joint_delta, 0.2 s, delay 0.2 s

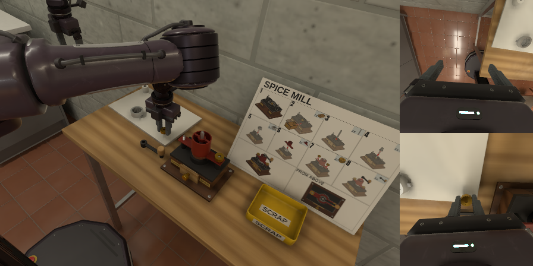R joints 91 34 -114 94 -67 -1 -37, 480 -160 49, 0 0 -100, 12 -99 0, 26. L joints 125 53 -126 110 -77 16 143, 456 272 213, 0 0 -100, 0 -100 0, 110. Torso joints 813. Base. Camera 41 -599 625, 61 39 -69, 59 -80 7

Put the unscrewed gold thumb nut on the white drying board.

R440500542470493461764516 L500500500499500500499500 B500500500
